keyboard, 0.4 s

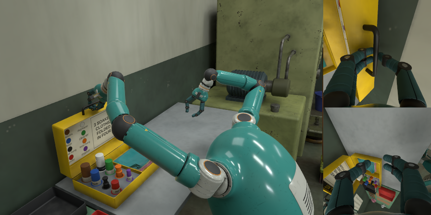R 133 557 1316, -46 89 1, 77 41 -49, 28, tips 0 -23 145, 12 22 147, -12 22 146. L -374 423 1174, -67 61 42, -52 -79 32, 4, tips 0 8 144, 12 -13 146, -12 -14 146. Base. Camera 1643, -2 37 93, 100 6 0

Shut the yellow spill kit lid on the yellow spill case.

R> x1 L> d41 f2 s26 l1 x4 thumb 0 0 1 index 0 2 0 middle 0 1 0
